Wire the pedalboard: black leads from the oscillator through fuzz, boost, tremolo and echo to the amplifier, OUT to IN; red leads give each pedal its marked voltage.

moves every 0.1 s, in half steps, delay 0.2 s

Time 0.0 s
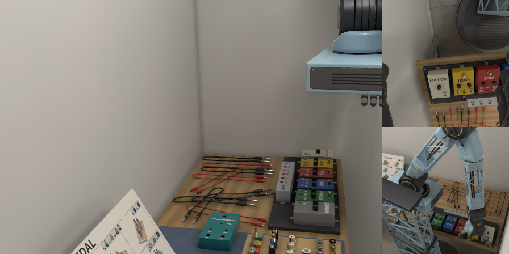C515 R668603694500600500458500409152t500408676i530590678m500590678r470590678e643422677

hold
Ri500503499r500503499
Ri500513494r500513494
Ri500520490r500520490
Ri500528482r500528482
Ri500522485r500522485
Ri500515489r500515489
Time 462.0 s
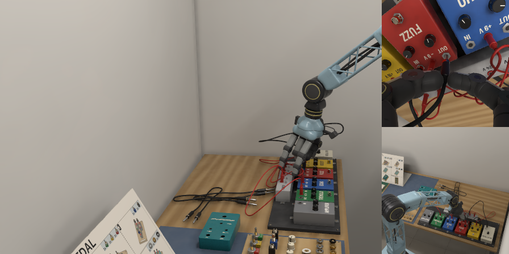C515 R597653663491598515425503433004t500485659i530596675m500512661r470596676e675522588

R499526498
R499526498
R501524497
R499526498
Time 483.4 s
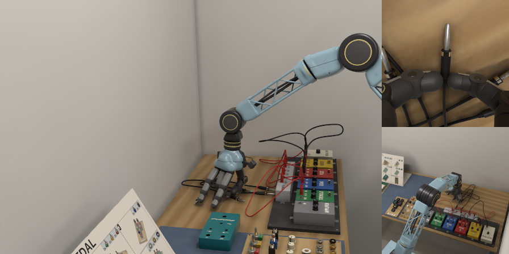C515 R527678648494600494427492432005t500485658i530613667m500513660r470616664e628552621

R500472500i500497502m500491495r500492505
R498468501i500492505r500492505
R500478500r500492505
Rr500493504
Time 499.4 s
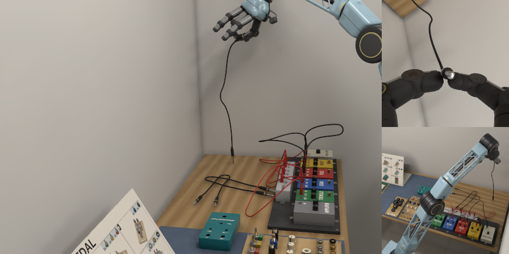C515 R544547720443581513434464434005t500485658i530595677m500513660r470595676e647547632

R482588514498492479500e460542528
R476588506498492479500
R478588494498492479500
R480584482497492482500
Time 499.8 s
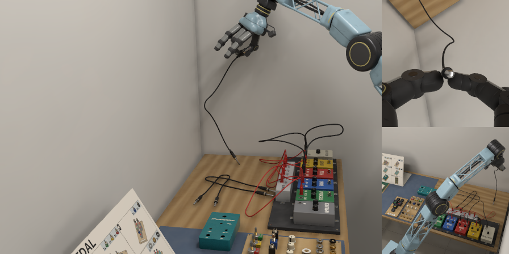C515 R544565727452587509434471431005t500485658i530595677m500513660r470595676e640554638

R484578468498492486500
R485574454497492488500
R490568444498492490500
R489568442496492491500
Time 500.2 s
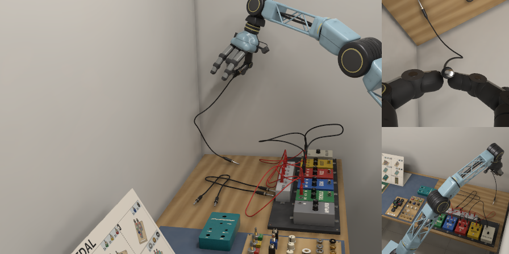C515 R539584724464593505435479427005t500485658i530595677m500513660r470595676e635556637

R491568441496492491500
R491568441496492491500
R491566441496490491500
R490566439498490490500
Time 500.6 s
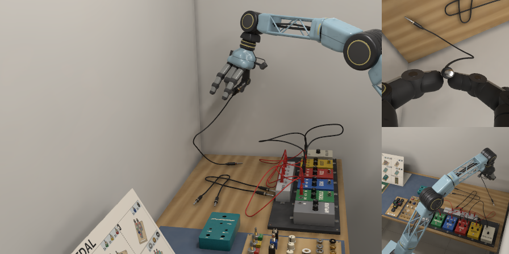C515 R537599711470595501438481424005t500485658i530595677m500513660r470595676e636550627

R489568442499492492500
R488566440497492493500
R491568441496492491500
R490568439496492491500e485496474
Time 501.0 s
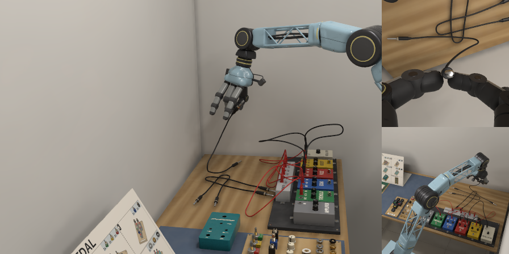C515 R535614698477597497442484420005t500485658i530595677m500513660r470595676e636546621

R493564436497492493500
R495562435498490494500
R499562435498490494500
R500560433496490495500
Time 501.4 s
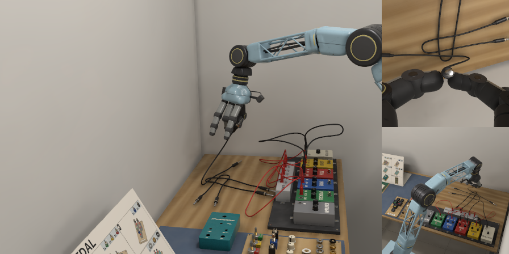C515 R533629684483598494446485417005t500485658i530595677m500513660r470595676e633545616

R499558431496490495500
R499560431496488495500
R499562431496488495500
R500560433496490495500
